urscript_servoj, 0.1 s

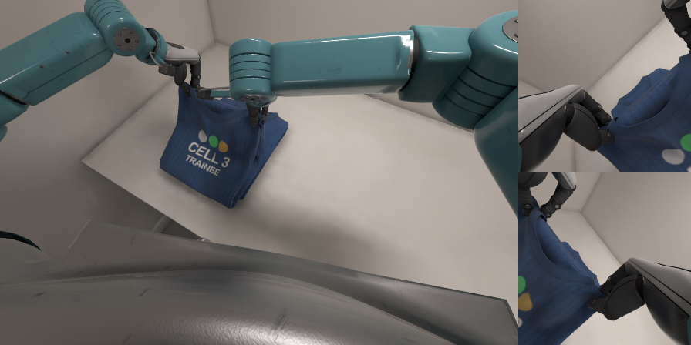R joints 95 0 -99 93 53 -87 101, 475 72 201, -1 0 -100, 100 -7 -1, 1, tips 24 28 124, 21 47 125, 5 41 122. L joints 65 57 -59 105 60 -65 26, 541 264 201, -1 0 -100, -95 32 1, 2, tips 8 -28 123, 21 -43 123, 3 -48 126. Torso joints 330. Base. Camera 123 11 586, 45 8 -89, 18 -98 0
servoj([1.6641, -0.0036, -1.7274, 1.6267, 0.9166, -1.5258, 1.7651]) # right
rq_move(253) # right
set_thumb([0.024, 0.028, 0.124]) # right
set_index([0.021, 0.047, 0.125]) # right
set_middle([0.005, 0.041, 0.122]) # right
servoj([1.1366, 0.9862, -1.0313, 1.8250, 1.0481, -1.1293, 0.4524]) # left
rq_move(249) # left
set_thumb([0.008, -0.028, 0.123]) # left
set_index([0.021, -0.043, 0.123]) # left
set_middle([0.003, -0.048, 0.126]) # left
set_torso([0.330])
set_base([0.000, 0.000, 0.0000])

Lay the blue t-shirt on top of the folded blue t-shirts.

servoj([1.6434, 0.0050, -1.7408, 1.5893, 0.8997, -1.4895, 1.7382]) # right
rq_move(255) # right
set_thumb([0.019, 0.065, 0.108]) # right
set_index([0.018, 0.024, 0.111]) # right
set_middle([0.005, 0.035, 0.118]) # right
servoj([1.1359, 0.9417, -1.0444, 1.7656, 1.0256, -1.1177, 0.4334]) # left
rq_move(255) # left
set_thumb([0.019, -0.065, 0.108]) # left
set_index([0.017, -0.023, 0.111]) # left
set_middle([0.006, -0.034, 0.117]) # left
